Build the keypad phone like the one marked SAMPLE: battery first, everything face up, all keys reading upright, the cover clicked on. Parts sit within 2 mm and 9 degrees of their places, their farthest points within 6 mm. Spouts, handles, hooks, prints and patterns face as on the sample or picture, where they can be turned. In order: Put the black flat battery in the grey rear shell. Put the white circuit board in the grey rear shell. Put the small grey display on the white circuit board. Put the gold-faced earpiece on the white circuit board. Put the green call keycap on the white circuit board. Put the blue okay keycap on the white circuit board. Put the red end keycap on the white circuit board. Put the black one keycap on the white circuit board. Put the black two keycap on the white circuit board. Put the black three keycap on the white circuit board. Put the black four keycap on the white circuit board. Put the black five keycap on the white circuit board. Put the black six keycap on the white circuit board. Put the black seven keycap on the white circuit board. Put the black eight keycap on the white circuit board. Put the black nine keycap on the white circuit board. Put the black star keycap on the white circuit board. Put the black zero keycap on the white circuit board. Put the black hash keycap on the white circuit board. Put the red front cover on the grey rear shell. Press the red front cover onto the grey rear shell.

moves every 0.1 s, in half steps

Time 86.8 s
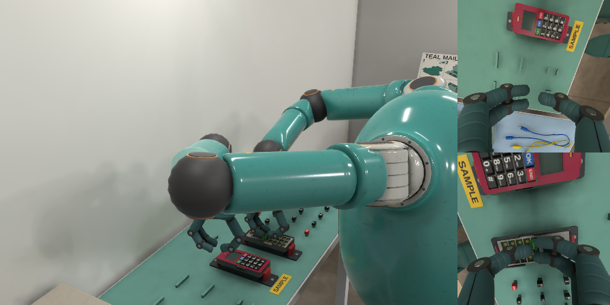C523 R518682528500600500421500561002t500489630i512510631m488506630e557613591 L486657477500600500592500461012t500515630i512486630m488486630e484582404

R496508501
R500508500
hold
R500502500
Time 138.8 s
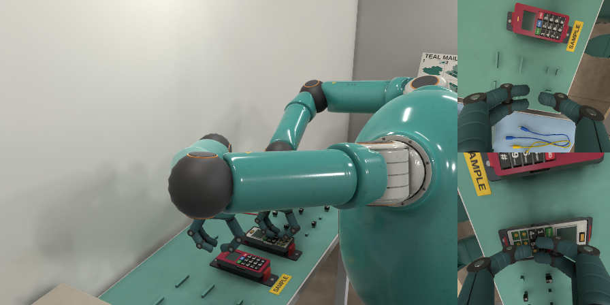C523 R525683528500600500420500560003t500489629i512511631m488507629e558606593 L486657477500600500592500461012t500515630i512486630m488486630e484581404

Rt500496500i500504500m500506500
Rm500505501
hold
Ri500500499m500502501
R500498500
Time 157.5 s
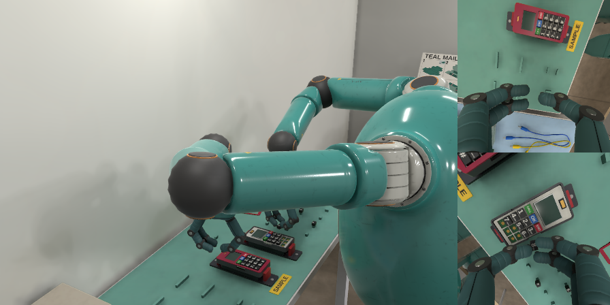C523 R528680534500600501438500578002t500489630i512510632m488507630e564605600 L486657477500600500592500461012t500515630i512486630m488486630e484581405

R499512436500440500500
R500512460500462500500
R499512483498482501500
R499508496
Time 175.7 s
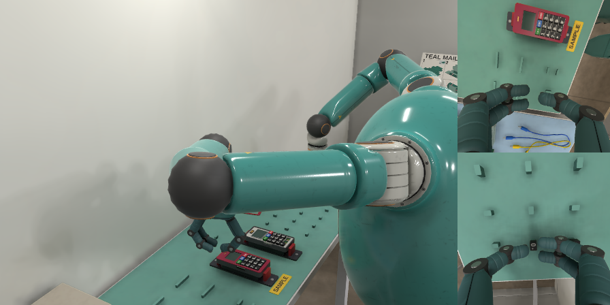C523 R563690597500600500415500553012t500485630i512514631m488514631e622591621 L486657477500600500592500461012t500515630i512486630m488486630e484581404

hold
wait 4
Rt500505500i500495500m500495500
hold
Rt500505500i500494500m500494500
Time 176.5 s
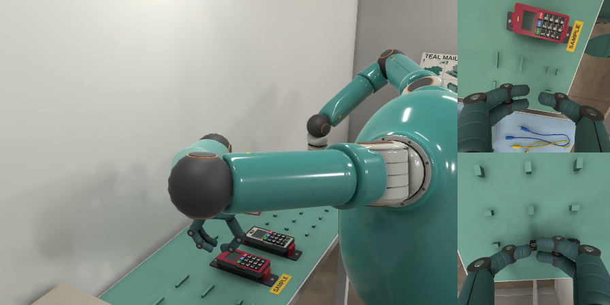C523 R563690597500600500415500553004t500489630i512511631m488510631e622591621 L486657477500600500592500461012t500515630i512486630m488486630e484581404

Rt500504500i500494500m500494500
Rt500500499i500499499m500499499
Rt500501498i500498498m500500499
R500498500
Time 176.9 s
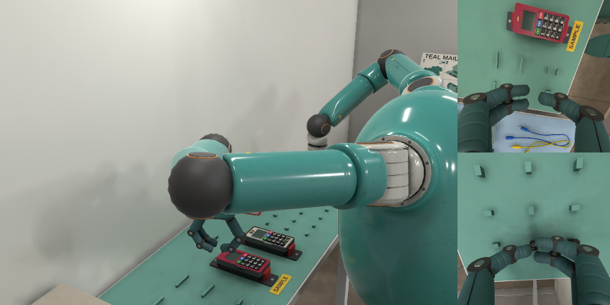C523 R563690597500600500415500553003t500489630i512510631m488507630e622591621 L486657477500600500592500461012t500515630i512486630m488486630e484582404

R500490500t500503499i500496499m500499500
R497474492
R490456477
R479454453500502500500
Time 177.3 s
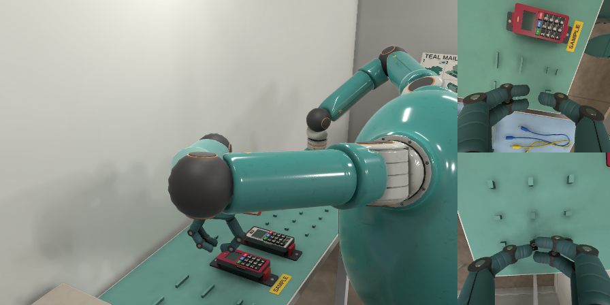C523 R561683594500600500415500553002t500489630i512510632m488506630e622589620 L486657477500600500592500461012t500515630i512486630m488486630e484581404

R466468423
R455482398499504498500
R450492388500504497500e390526491
R448500379500504497500e373530479
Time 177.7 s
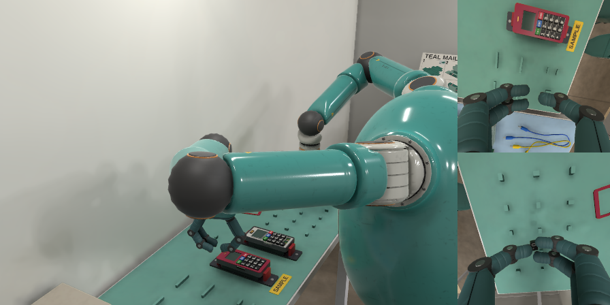C523 R552679575500600500417500555002t500489630i512510632m488506630e605592620 L486657477500600500592500461012t500515630i512486630m488486630e484581405

R448500379500506500500e373534466
R447502377e372536454
R445500378500504500500
R448500382500506500500
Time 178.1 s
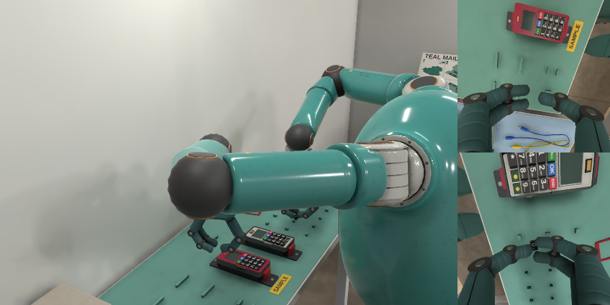C523 R539679545500600501419500559002t500489630i512510632m488506630e577600610 L486657477500600500592500461012t500515630i512486630m488486630e484582405

R448502386i500496497
R456506403498504501500
R469510430
R483514461
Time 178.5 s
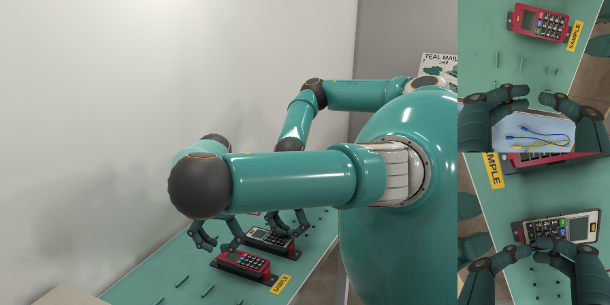C523 R531681527500600500421500561002t500489630i512510632m488506630e559605595 L486657477500600500592500461012t500515630i512486630m488486630e484582405

R492512483
R499508496
hold
hold
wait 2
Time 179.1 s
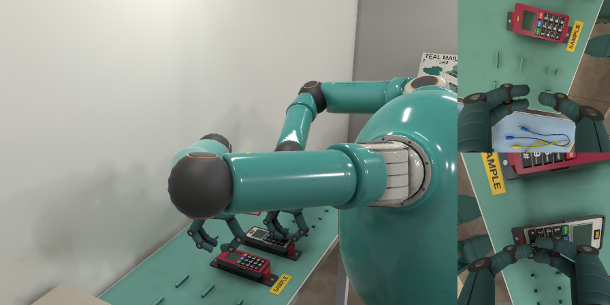C523 R530682525500600500421500561002t500489630i512510632m488506630e557607593 L486657477500600500592500461012t500515630i512486630m488486630e484582404

hold
R500500500500502500500
R500502500
R499504498
R499506498
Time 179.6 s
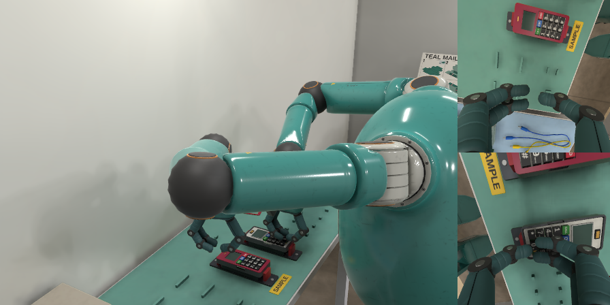C523 R530683525500600500421500561002t500489630i512510632m488506630e557607592 L486657477500600500592500461012t500515630i512486630m488486630e484582404

R500504500
hold
hold
hold
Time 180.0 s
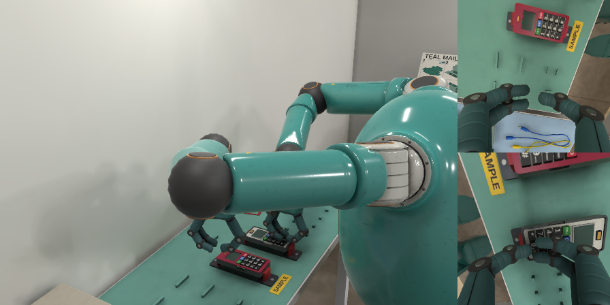C523 R530683525500600500421500561002t500489630i512510632m488506630e557608592 L486657477500600500592500461012t500515630i512486630m488486630e484582404

hold
hold
hold
hold
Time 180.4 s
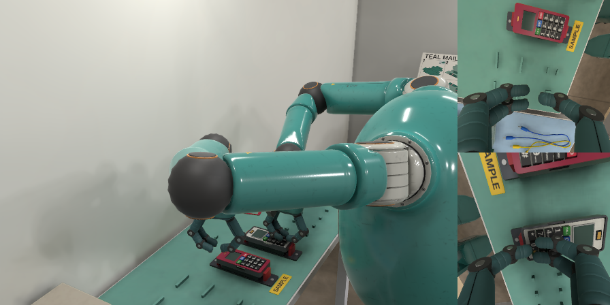C523 R530683525500600500421500561002t500489630i512510632m488506630e557608592 L486657477500600500592500461012t500515630i512486630m488486630e484582404

hold
Rt500502499
Rt500501500i500499499
Rt500499500i500501500m500501500
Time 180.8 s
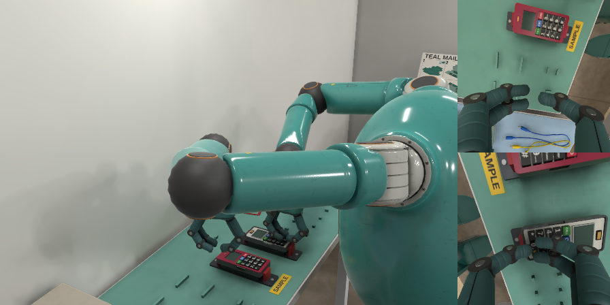C523 R530683525500600500421500561002t500489631i512510631m488506630e557608592 L486657477500600500592500461012t500515630i512486630m488486630e484582404

Rt500498500i500502500m500502500
Rt500496500i500504500m500504500
Rt500496499i500504499m500507500
hold
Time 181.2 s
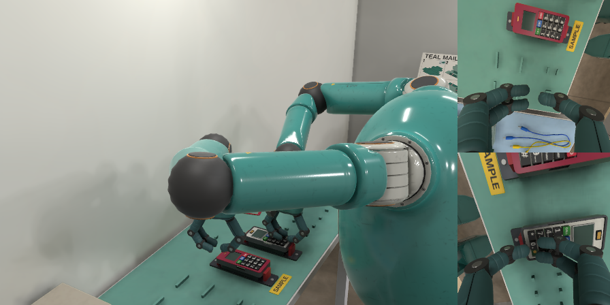C523 R530683525500600500421500561010t500485630i512514631m488511630e557608592 L486657477500600500592500461012t500515630i512486630m488486630e484582404

hold
hold
R500496500
R501492504500502500500
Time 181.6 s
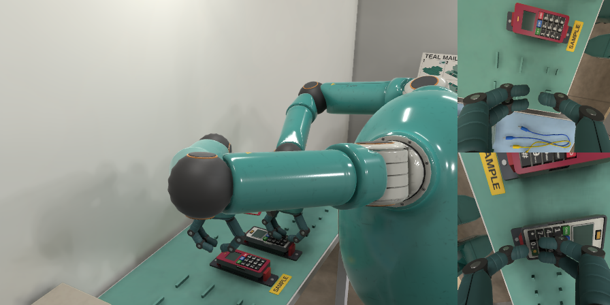C523 R530683525500600500421500562012t500484629i512515631m488514630e557607592 L486657477500600500592500461012t500515630i512486630m488486630e484582404

R506488521500512500500i500499500
R512486542499522498500
R519490574499538498500
R525496602500554500500t500501500
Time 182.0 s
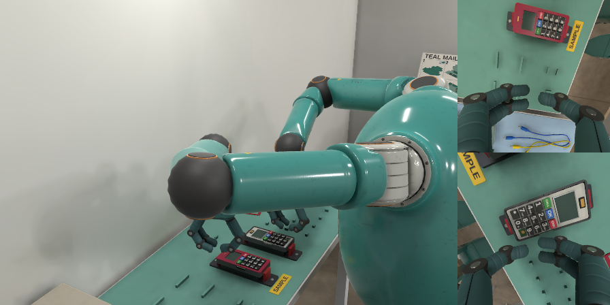C523 R533680537500600500437500577012t500484630i512514631m488514630e564605600 L486657477500600500592500461012t500515630i512486630m488486630e484582404

R528498619500564500500
R530500628500568500500e609476568
R532500631502568499500
R531500627500568500500
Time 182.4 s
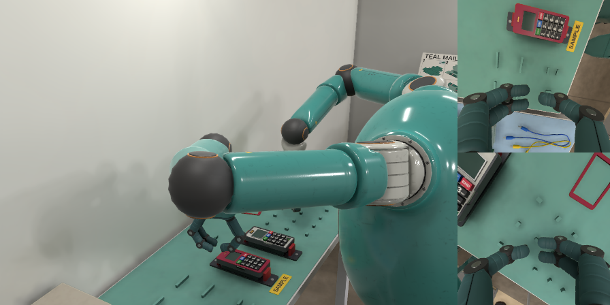C523 R540680565500600500482500598011t500485629i512514631m488514630e588601615 L486657477500600500592500461012t500515630i512486630m488486630e484581404

R531502627500568500500
R529500631500568500500
R527506625500566500500
R526514616500562500500
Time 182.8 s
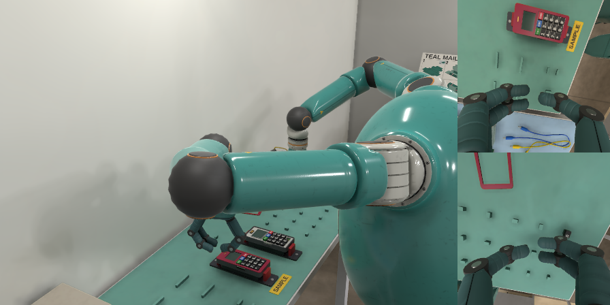C523 R547681592500600500533500594011t500485629i512514631m488514630e609596620 L486657477500600500592500461012t500515630i512486630m488486630e484581404

R521528594502550499500e541494504
R514540565500534500500e518504501
R508536534500518500500
R504524512
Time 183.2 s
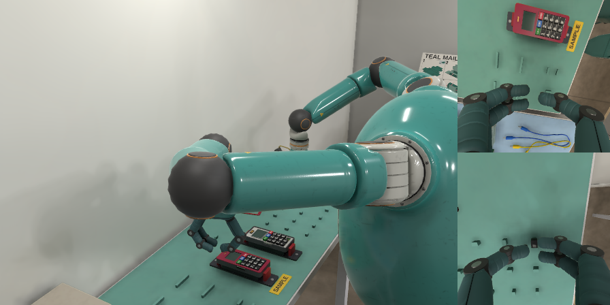C523 R550689604500600500553500585011t500485629i512514631m488514630e615597621 L486657477500600500592500461012t500515630i512486630m488486630e484581404

R501514502
hold
hold
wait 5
R499500498t500504500i500496500m500496500
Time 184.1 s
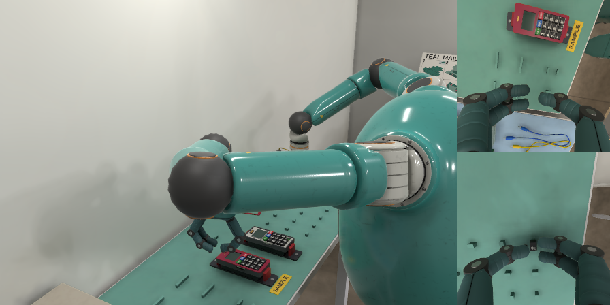C523 R550690604500600500553500585011t500485629i512514631m488514630e615598621 L486657477500600500592500461012t500515630i512486630m488486630e484581404

Rt500505500i500495500m500495500
Ri500495500
Rt500504500i500495500m500495500
Rt500499499i500500499m500495500
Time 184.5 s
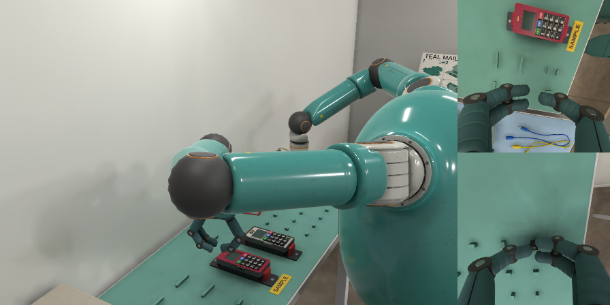C523 R550690604500600500553500585003t500489630i512510632m488508631e615598621 L486657477500600500592500461012t500515630i512486630m488486630e484581404

Rt500500499i500498499m500498500
Rt500501498i500497498m500501499
Rt500502499i500498499
Rm500501500
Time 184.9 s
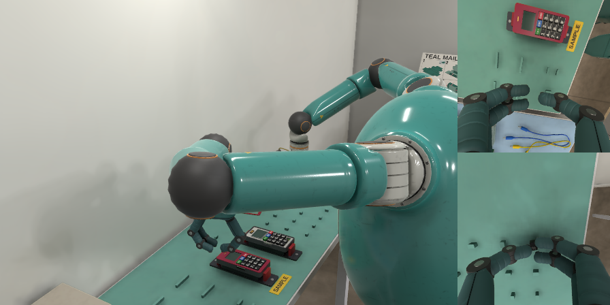C523 R550690604500600500553500585003t500489629i512510631m488507630e615598621 L486657477500600500592500461012t500515630i512486630m488486630e484581405

R500492500
R500482497500502500500i500497499
R497464482500512500500
R491452462500524500500
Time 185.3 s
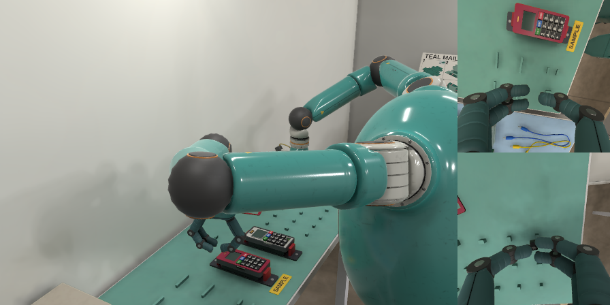C523 R549684602500600500558500582003t500489629i512510631m488508630e615596621 L486657477500600500592500461012t500515630i512486630m488486630e484581405

R482458431499542498500
R478476401499560498500
R476492385499570498500
R474498377499578498500e416530486
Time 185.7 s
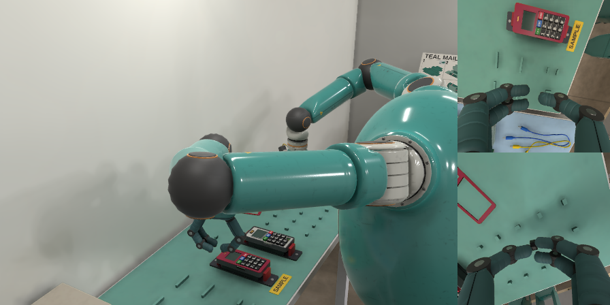C523 R544679580500600500588500548003t500489629i512510631m488508630e606598620 L486657477500600500592500461012t500515630i512486630m488486630e484581405

R471500373499580498500e405534477
R470500372499582498500
R471500369499584498500
R472500371499584498500
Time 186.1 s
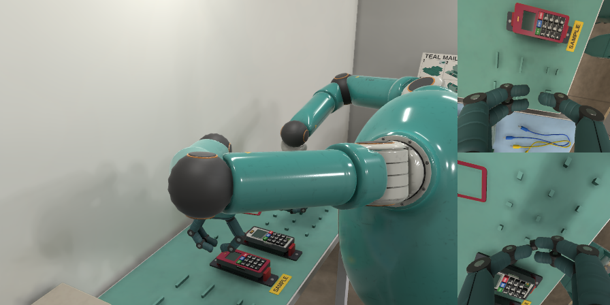C523 R538679552500600500599500489003t500489629i512510631m488508630e584607613 L486657477500600500592500461012t500515630i512486630m488486630e484581405

R472502378499578498500
R473504385500574500500
R481508412500558500500
R488514441500540500500
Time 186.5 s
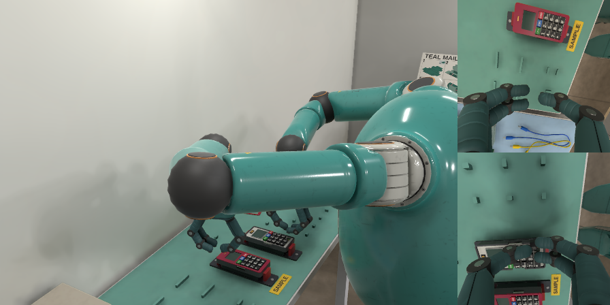C523 R532681530500600500583500444003t500489629i512510631m488508630e566616598 L486657477500600500592500461012t500515630i512486630m488486630e484581405

R494514472500520500500
R498510491498508501500
R499504498498502501500
R500502500
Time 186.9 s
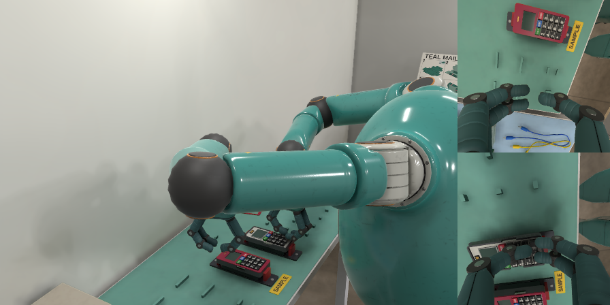C523 R532682527500600500579500439003t500489629i512510631m488508630e563619595 L486657477500600500592500461012t500515630i512486630m488486630e484581405

hold
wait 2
R500500500500502500500
R500502500
R500504500500502500500
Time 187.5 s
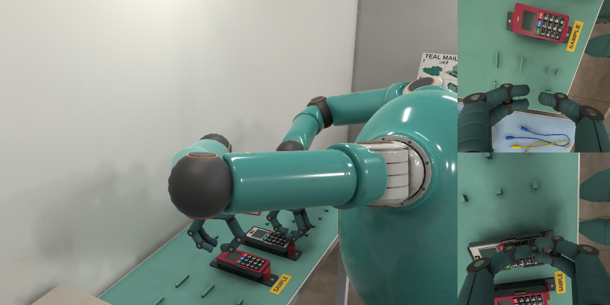C523 R532682527500600500579500438003t500489629i512510631m488508630e564619595 L486657477500600500592500461012t500515630i512486630m488486630e484581404

R500506500
R499504498500502500500
hold
R500500500
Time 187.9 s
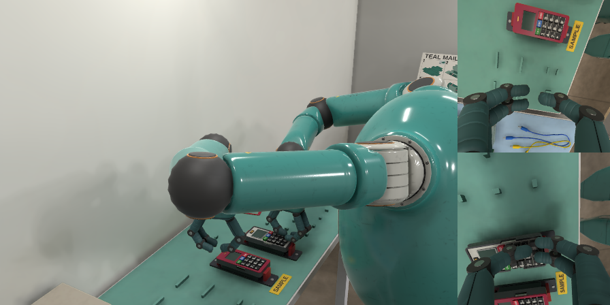C523 R532683527500600500578500437003t500489629i512510631m488508630e564620595 L486657477500600500592500461012t500515630i512486630m488486630e484581404

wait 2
Rt500501500i500498499
Rt500501500i500499500
Rt500498500i500502500m500502500
Rt500497500i500503500m500503500
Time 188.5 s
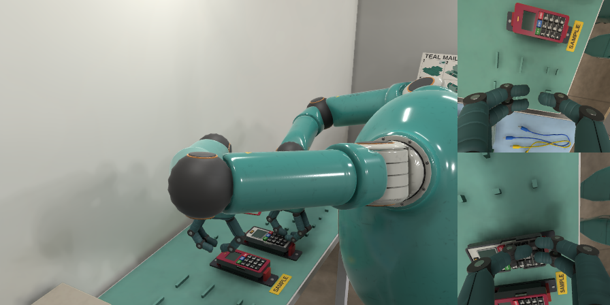C523 R532683527500600500578500437003t500489630i512510632m488508630e564620595 L486657477500600500592500461012t500515630i512486630m488486630e484581404

Rt500496500i500505500m500506500
Ri500503500
Ri500502499
Ri500500499
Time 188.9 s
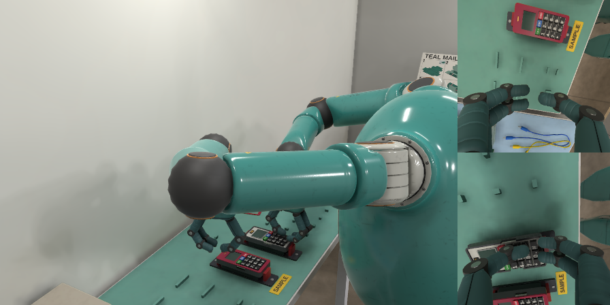C523 R532683527500600500578500437011t500485630i512514631m488513630e564620595 L486657477500600500592500461012t500515630i512486630m488486630e484581405

R500498500
R498494501
R491488512500508500500
R482484529500518500500e508482514
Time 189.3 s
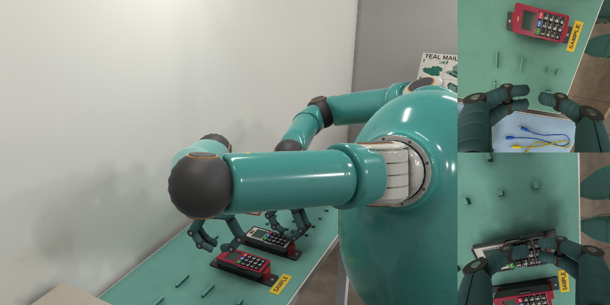C523 R531682529500600500575500434012t500485630i512514631m488514630e564619595 L486657477500600500592500461012t500515630i512486630m488486630e484581405

R466488554500534500500m500501500e518480524
R446494581500552500500
R434498601499564498500
R427498609500570500500
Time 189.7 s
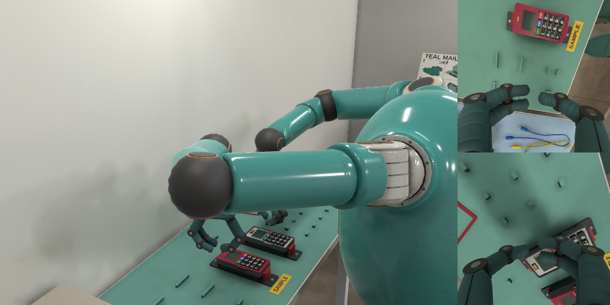C523 R519680547501600500543500410013t500484630i512514631m488515630e569616601 L486657477500600500592500461012t500515630i512486630m488486630e484581404

R425500613500572500500
R425502613500570500500
R428510610501568502500
R435524600501564502500
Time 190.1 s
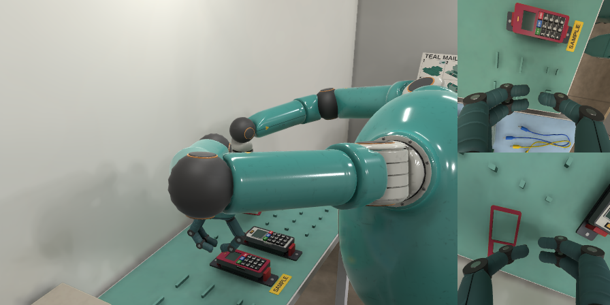C523 R503682571501600500491500400013t500484630i512514631m488515630e571615603 L486657477500600500592500461012t500515630i512486630m488486630e484581404

R448538577501550502500
R463546551501532502500
R482542526501516502500
R494528509501506502500
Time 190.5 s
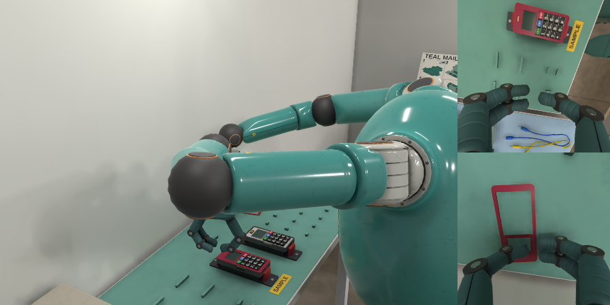C523 R497691581501600500470500405013t500484630i512514631m488515630e568619599 L486657477500600500592500461012t500515630i512486630m488486630e484581405

R498512501501502502500
R499506498
hold
hold
hold
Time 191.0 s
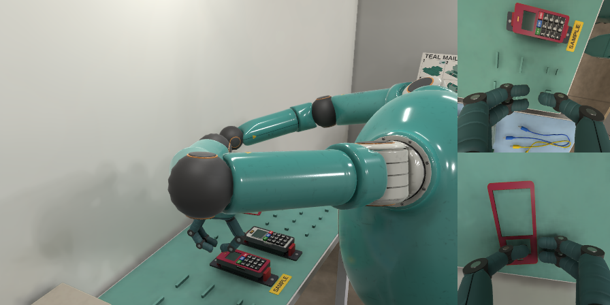C523 R497692581500600500469500405013t500484630i512514631m488515630e568620599 L486657477500600500592500461012t500515630i512486630m488486630e484581404

hold
hold
R502504499
R502508499
R500512497
